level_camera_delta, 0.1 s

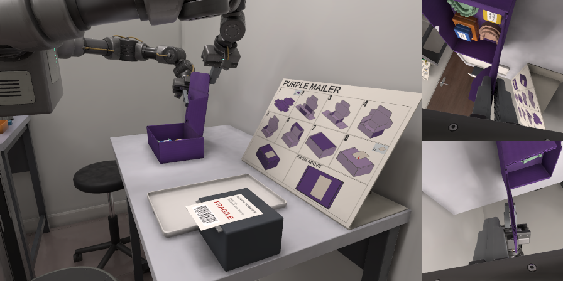R 5 72 941, -27 77 57, -93 -6 -36, 0. L -87 170 1055, 14 56 -82, 95 15 27, 6. Base. Camera 330, 0 29 96, 100 0 0

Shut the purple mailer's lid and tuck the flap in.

R481480543490501490500 L500501501500500500494 B500500500
